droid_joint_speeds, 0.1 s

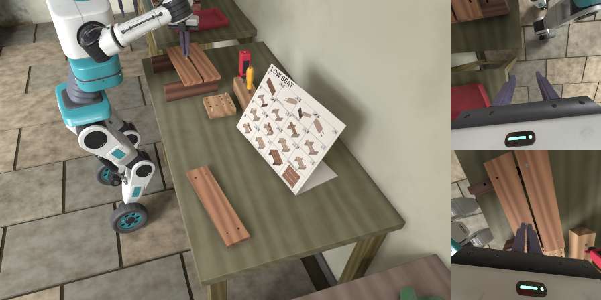R joints 114 19 -111 97 -68 76 13, 437 -57 164, 0 -1 -100, 85 -53 0, 6. L joints 143 84 -122 132 -72 102 -46, 296 341 217, 0 0 -100, -100 9 0, 56. Torso joints 332. Base. Camera -66 -1475 998, 32 64 -70, 90 -44 0

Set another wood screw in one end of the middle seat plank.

[-0.09, -0.63, 0.15, -0.38, 0.07, 0.02, 0.28, 1.00, 0.00, 0.00, 0.00, 0.00, 0.00, 0.00, 0.00, 0.57, 0.000, 0.000, 0.000, 0.00]
